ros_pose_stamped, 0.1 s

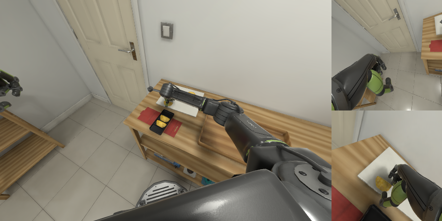R 622 -167 29, 1 1 -100, 87 -50 1, 29, tips 16 16 107, 16 77 107, 6 44 74, -10 40 66, -21 39 59. L 402 332 376, 1 1 -100, -100 0 -1, 15, tips 17 -26 107, 18 -68 108, 6 -43 74, -10 -40 66, -22 -39 60. Base. Head -14 50. Camera 98 -17 593, 62 -16 -77, -24 -97 0
right_pose: {position: {x: 0.6224, y: -0.1666, z: 0.0294}, orientation: {x: -0.866, y: -0.499, z: -0.009, w: 0.001}}
right_gripper: {position: 0.0290}
right_thumb: {thumb_x: 0.0165, thumb_y: 0.0165, thumb_z: 0.1067}
right_index: {index_x: 0.0163, index_y: 0.0774, index_z: 0.1072}
right_middle: {middle_x: 0.0063, middle_y: 0.0437, middle_z: 0.0739}
right_ring: {ring_x: -0.0096, ring_y: 0.0400, ring_z: 0.0659}
right_little: {little_x: -0.0211, little_y: 0.0393, little_z: 0.0595}
left_pose: {position: {x: 0.4023, y: 0.3319, z: 0.3759}, orientation: {x: -0.706, y: 0.708, z: 0.000, w: 0.004}}
left_gripper: {position: 0.0148}
left_thumb: {thumb_x: 0.0173, thumb_y: -0.0257, thumb_z: 0.1065}
left_index: {index_x: 0.0175, index_y: -0.0676, index_z: 0.1077}
left_middle: {middle_x: 0.0063, middle_y: -0.0435, middle_z: 0.0744}
left_ring: {ring_x: -0.0098, ring_y: -0.0404, ring_z: 0.0658}
left_little: {little_x: -0.0216, little_y: -0.0390, little_z: 0.0598}
base: {forward: 0.0000, left: 0.0000, turn_left: 0.000}
head: {pan: -0.243, tilt: 0.872}

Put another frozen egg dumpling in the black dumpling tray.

right_pose: {position: {x: 0.6231, y: -0.1666, z: 0.0243}, orientation: {x: -0.866, y: -0.499, z: -0.009, w: 0.001}}
right_thumb: {thumb_x: 0.0164, thumb_y: 0.0166, thumb_z: 0.1065}
right_index: {index_x: 0.0164, index_y: 0.0775, index_z: 0.1069}
right_middle: {middle_x: 0.0063, middle_y: 0.0437, middle_z: 0.0740}
right_ring: {ring_x: -0.0097, ring_y: 0.0399, ring_z: 0.0658}
right_little: {little_x: -0.0211, little_y: 0.0392, little_z: 0.0590}
left_pose: {position: {x: 0.4022, y: 0.3318, z: 0.3759}, orientation: {x: -0.706, y: 0.708, z: 0.000, w: 0.004}}
left_gripper: {position: 0.0146}
left_thumb: {thumb_x: 0.0174, thumb_y: -0.0254, thumb_z: 0.1068}
left_index: {index_x: 0.0175, index_y: -0.0677, index_z: 0.1078}
left_middle: {middle_x: 0.0063, middle_y: -0.0435, middle_z: 0.0745}
left_ring: {ring_x: -0.0100, ring_y: -0.0405, ring_z: 0.0656}
left_little: {little_x: -0.0213, little_y: -0.0391, little_z: 0.0595}
base: {forward: -0.0001, left: -0.0002, turn_left: 0.000}
head: {pan: -0.241, tilt: 0.872}
